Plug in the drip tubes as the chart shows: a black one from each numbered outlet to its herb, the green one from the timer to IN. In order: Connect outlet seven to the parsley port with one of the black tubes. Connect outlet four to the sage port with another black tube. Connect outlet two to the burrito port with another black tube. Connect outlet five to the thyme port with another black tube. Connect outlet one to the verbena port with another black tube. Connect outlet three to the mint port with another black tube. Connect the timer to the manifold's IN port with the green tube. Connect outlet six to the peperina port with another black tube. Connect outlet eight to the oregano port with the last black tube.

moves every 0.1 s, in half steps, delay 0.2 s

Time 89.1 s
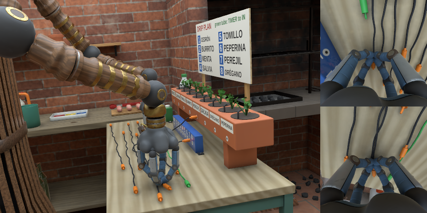C511 R497603469499600501597501475003t500488676i510498676m501510676r489498676e424483413 L488603611500600500435500424005t500513677i513500677m501488677r487500677e405500665

hold
hold
R502500498t500511494i481502488m499481488r519502488 L498498502t500486491i479500486m499521486r522500486
R502494498t500520487i469502477m499470477r530502477 L498490500t500477484i467500475m499533475r533500475
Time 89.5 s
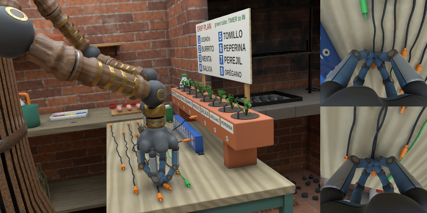C511 R497603469499600501597501475003t500488676i510498676m501510676r489498676e424483413 L488603611500600500435500424005t500513677i513500677m501488677r487500677e405500665

R500476500t500521485i467501474m499467474r533502474 L498472500500502498500t500478485i469499476m499532476
R496452503500498498500t500521485 L496452499t500483489i476499483m499524483r524500483
R496426509500494498500 L491428494500506500500t500489494i485499491m499516490r516500490e507480523
R495406517500492500500m499467474e515458476 L485410489500510502500t500487492i482499488m498518488r519500488e514474528
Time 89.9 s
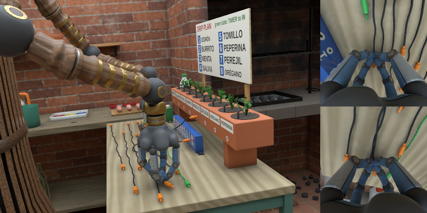C511 R498598468500600500597500476001t500489675i509499675m501510676r490499675e423481411 L488597611501600500434501425003t500512677i511501676m502489676r489500677e403499668

R497396525498488500500e524452477 L484400483500516502500t500484490i478499485m498522485r523500485e518470527
R497394533498482500500e529452482 L484400475500522502500t500481488i474499481m498526481r527499481e525468521
R495398546498474500500e538452488 L484408464502530502500t500479486i471499478m498530478r530499478e536464515
R492402557500468500500r532501474e546452496 L484418454502540502500t500477483i468499474m498533474r533500474e545462509
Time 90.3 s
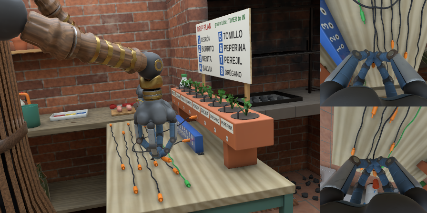C511 R497576473501600499599499485001t500489675i509499675m501510676r490499675e425471405 L485576607501600500426501433003t500512677i511501677m502489677r489500677e406493674

R487404564500464500500e551452501 L483424450500544502500t500476482i466499472m498534472r534500472e550462504
R487406566498462500500e557452508 L483426450500546502500t500476483i466499473e551462501
R487410566498462500500i468501474e560456514 L482430453502546502500m498534473e553460497
R487418566500464500500e559458518 L484438452502546500500e554462493
